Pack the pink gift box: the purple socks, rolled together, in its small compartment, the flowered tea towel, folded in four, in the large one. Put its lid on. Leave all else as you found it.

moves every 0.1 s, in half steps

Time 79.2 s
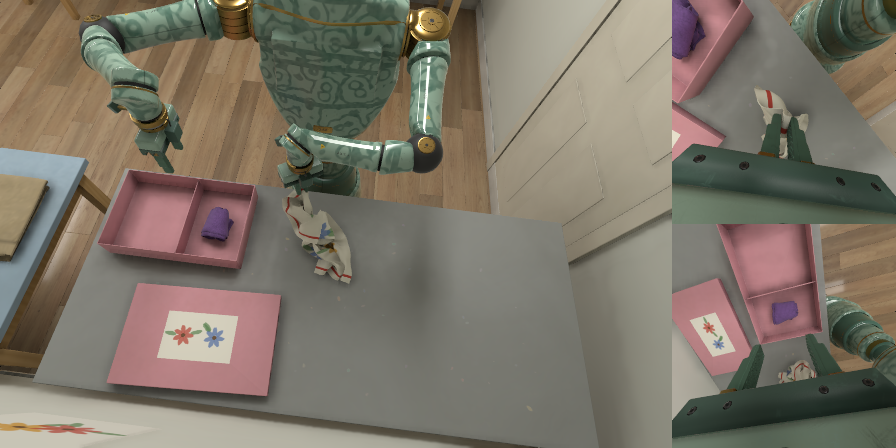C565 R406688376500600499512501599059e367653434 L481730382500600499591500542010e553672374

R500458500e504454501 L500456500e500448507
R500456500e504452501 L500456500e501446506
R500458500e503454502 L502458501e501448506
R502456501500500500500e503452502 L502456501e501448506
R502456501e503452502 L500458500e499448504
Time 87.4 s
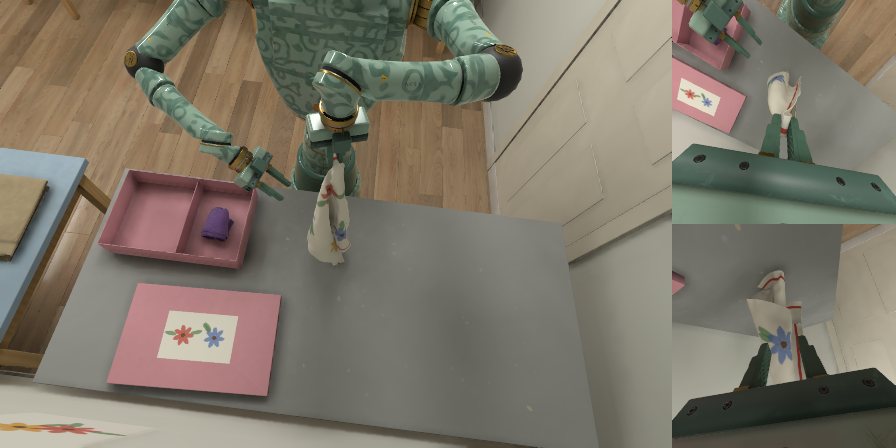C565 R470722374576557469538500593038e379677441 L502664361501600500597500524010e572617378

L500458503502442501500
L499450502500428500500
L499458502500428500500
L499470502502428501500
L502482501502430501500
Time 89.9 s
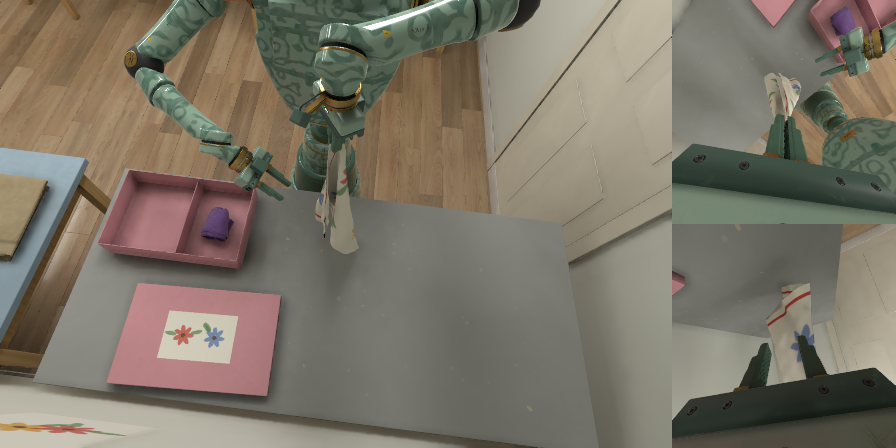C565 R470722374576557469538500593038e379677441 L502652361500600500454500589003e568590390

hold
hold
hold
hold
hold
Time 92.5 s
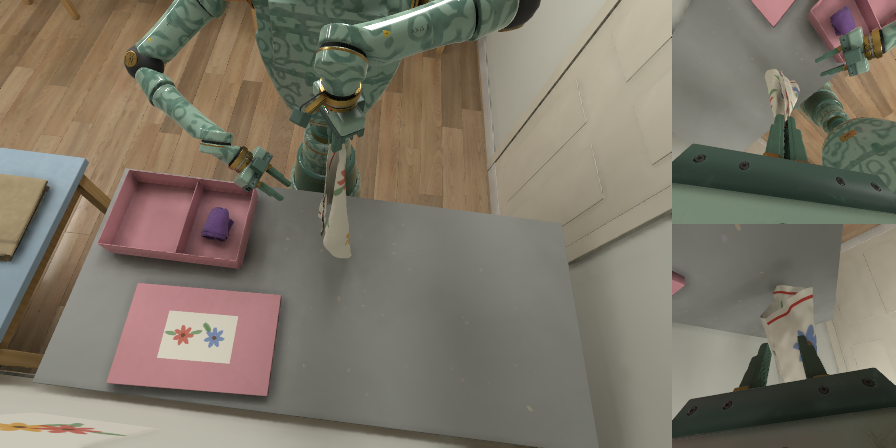C565 R470722374576557469538500593038e379677441 L502652361500600500454500589003e568590390

hold
hold
hold
hold
hold
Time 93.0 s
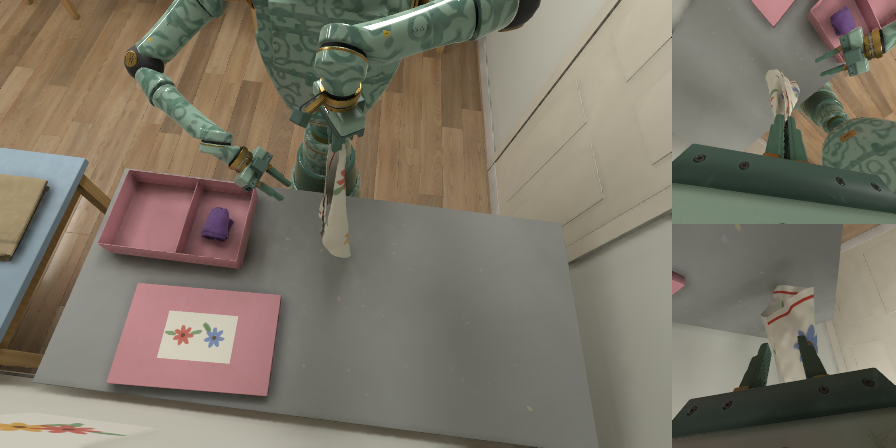C565 R470722374576557469538500593038e379677441 L502652361500600500454500589003e568590390

hold
hold
hold
hold
hold
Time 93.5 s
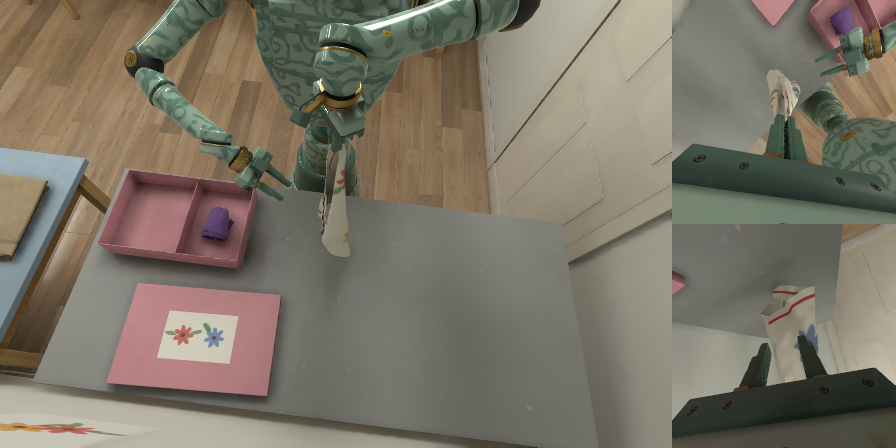C565 R470722374576557469538500593038e379677441 L502652361500600500454500589003e568590390

hold
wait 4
L502492501500528500500
L502486501500558500500
L502486501500572500500
L500490500498574499500
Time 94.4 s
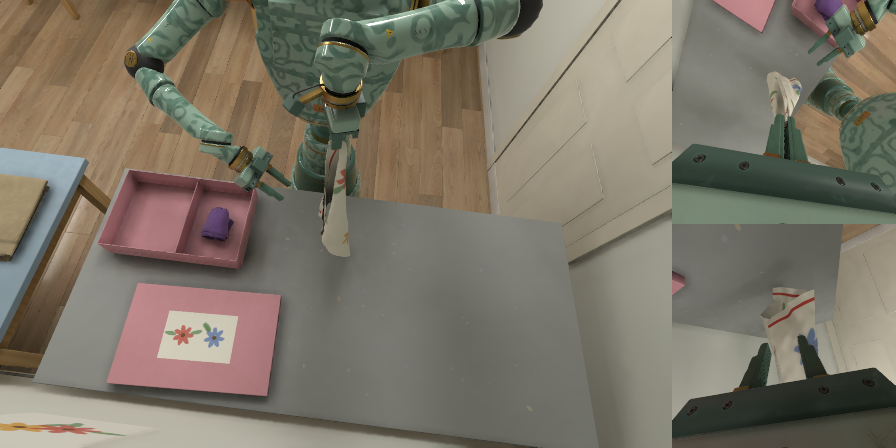C565 R470722374576557469538500593038e379677441 L502650361500600501485500599003e569593388

L500492500498572499500
L502494501500572500500
L502496501500572500500
L502496501498574499500
L500498500498574499500
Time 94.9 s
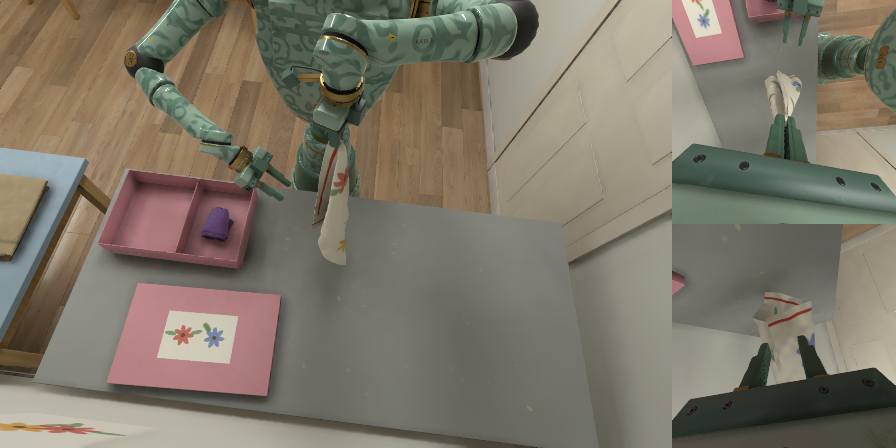C565 R470722374576557469538500593038e379677441 L502649361500600500549500587003e570600384

L499498502500572500500
L499498502500572500500
L502498501498572499500
L502498501498574499500
L502498501500574500500
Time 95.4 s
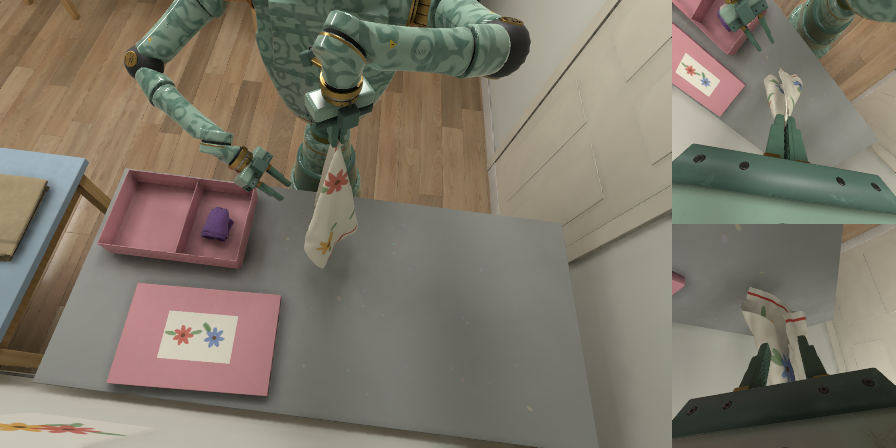C565 R470722374576557469538500593038e379677441 L502648361501600500593499538003e570607381

L499498502500572500500
L499500502500566500500
L502500501500544500500
L502500501
hold
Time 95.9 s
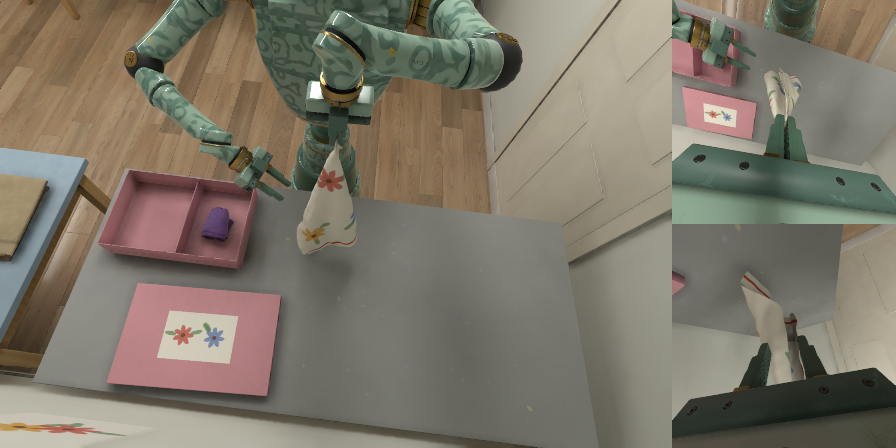C565 R470722374576557469538500593038e379677441 L502648361500600500600500493003e569612379

hold
hold
hold
L500498503
hold
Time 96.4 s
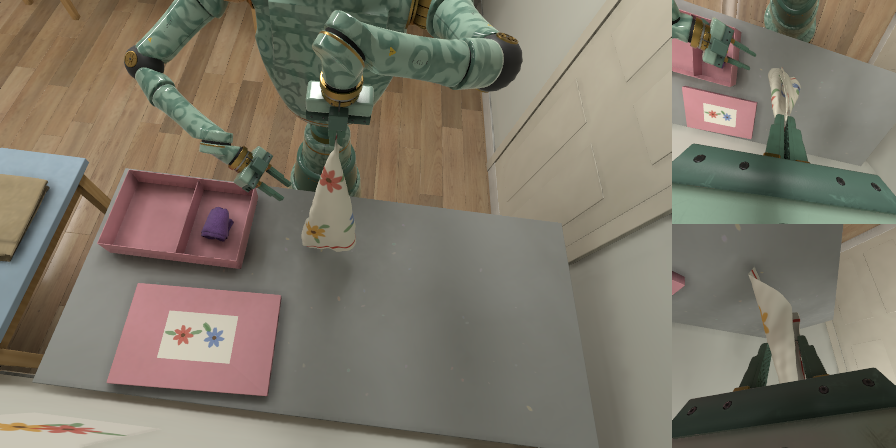C565 R470722374576557469538500593038e379677441 L502648361500600500600500493003e569612379

hold
hold
hold
hold
hold
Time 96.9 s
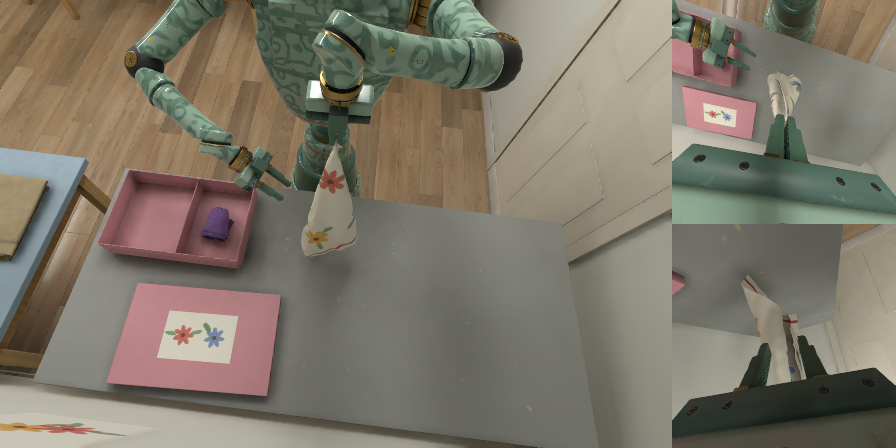C565 R470722374576557469538500593038e379677441 L502648361500600500600500493003e569612379

hold
hold
hold
hold
hold
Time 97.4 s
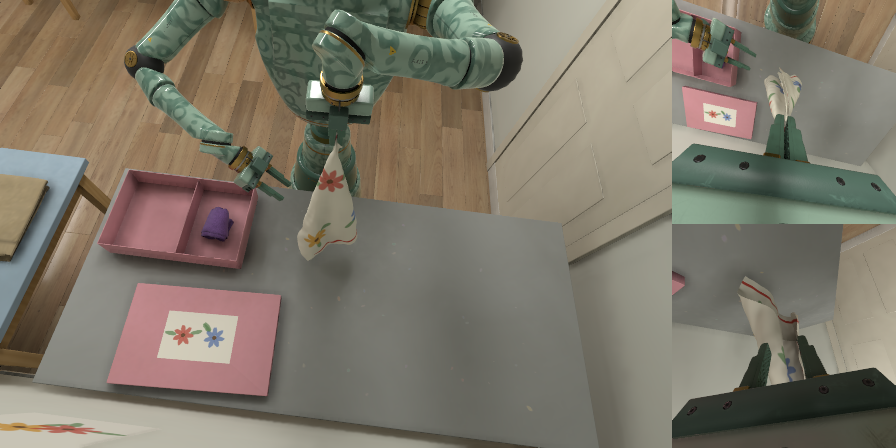C565 R470722374576557469538500593038e379677441 L502648361500600500600500493003e569612379

hold
hold
hold
hold
hold
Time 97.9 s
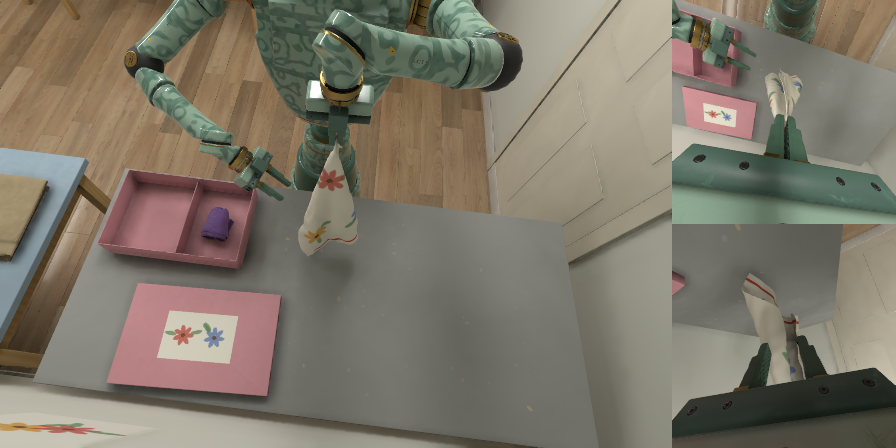C565 R470722374576557469538500593038e379677441 L502648361500600500600500493003e569612379

hold
hold
hold
hold
hold
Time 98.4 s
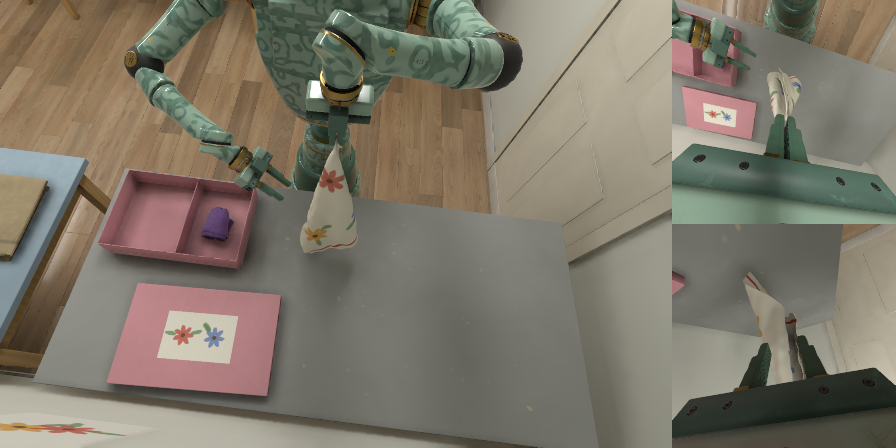C565 R470722374576557469538500593038e379677441 L502648361500600500600500493003e569612379

hold
hold
hold
hold
hold
hold
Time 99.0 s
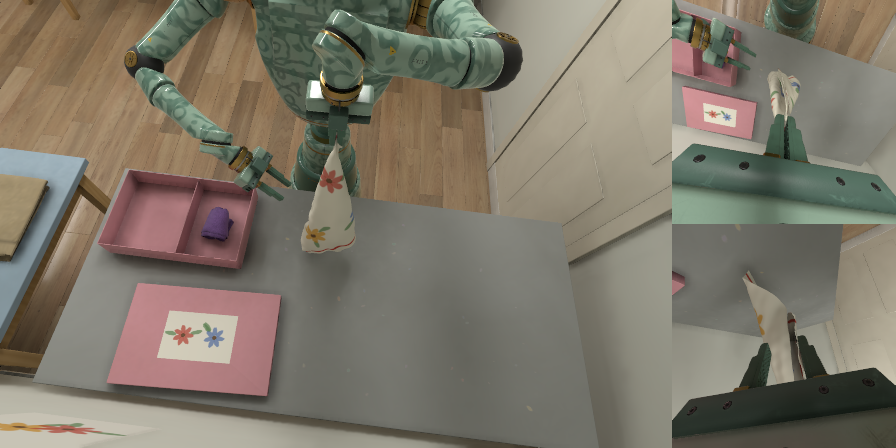C565 R470722374576557469538500593038e379677441 L502648361500600500600500493003e569612379

hold
hold
hold
hold
hold
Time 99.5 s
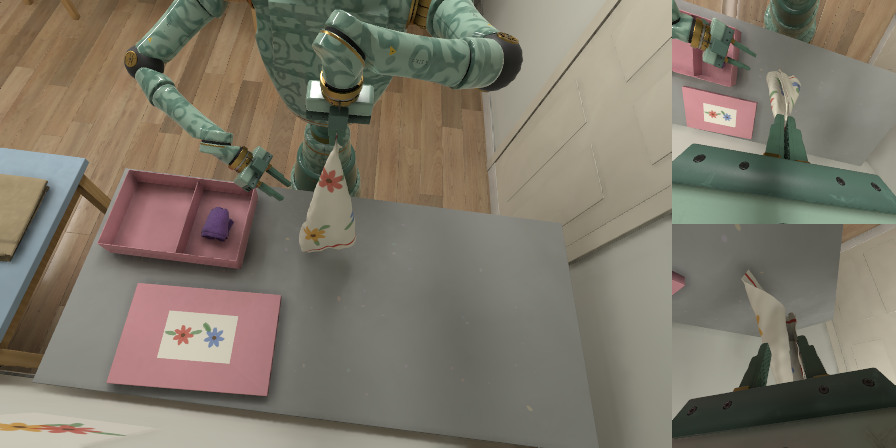C565 R470722374576557469538500593038e379677441 L502648361500600500600500493003e569612379

hold
hold
hold
hold
hold
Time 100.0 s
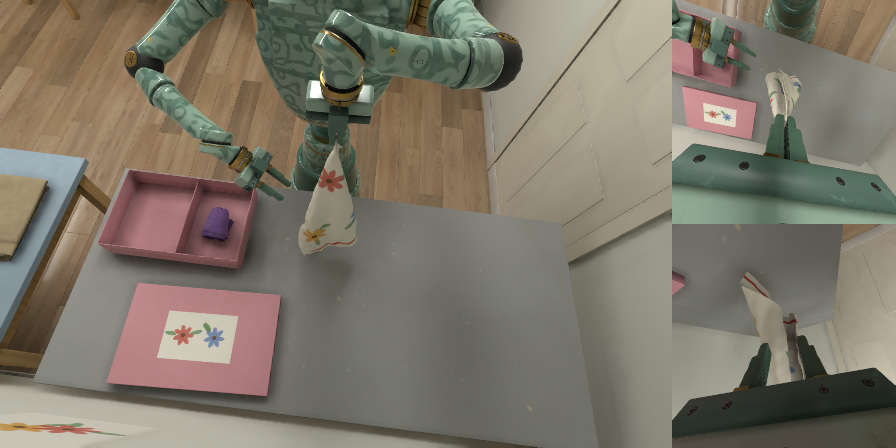C565 R470722374576557469538500593038e379677441 L502648361500600500600500493003e569612379

hold
hold
hold
hold
hold
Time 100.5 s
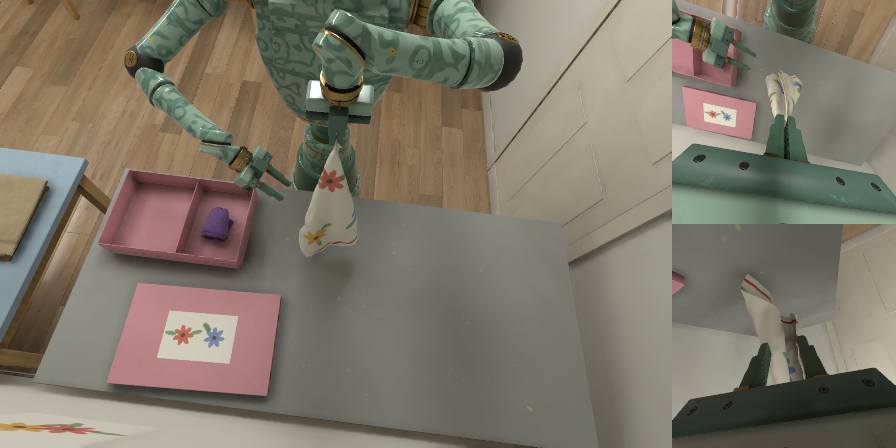C565 R470722374576557469538500593038e379677441 L502648361500600500600500493003e569612379

hold
hold
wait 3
R522510507498496493497
R547522514495492486494
R559528518494490485500 L502498501
